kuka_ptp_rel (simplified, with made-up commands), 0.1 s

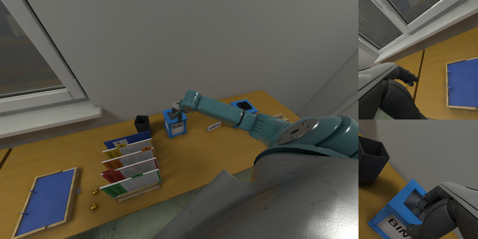R joints 24 49 -27 107 25 -73 48, 503 -349 138, 0 0 -100, 97 -26 0, 19, tips 15 29 124, 21 63 126, 4 63 126. L joints 20 42 5 129 31 -105 35, 438 374 273, 0 0 -100, -95 -31 0, 96, tips 15 12 123, 21 -106 124, 4 -106 125. Torso joints 339. Base. Head -39 47. Camera 119 -50 655, 53 -43 -73, -63 -78 0

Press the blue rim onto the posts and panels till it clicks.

R: PTP_REL {A1 -0.22, A2 -0.02, A3 -0.02, A4 0.11, A5 -0.18, A6 0.08, A7 0.14}
R: GRIP(3.7)
R: SET_thumb({thumb_x -0.5, thumb_y -2.3, thumb_z 1.3})
R: SET_index({index_x 0.8, index_y 1.6, index_z 0.8})
R: SET_middle({middle_x -0.2, middle_y 0.9, middle_z 0.7})
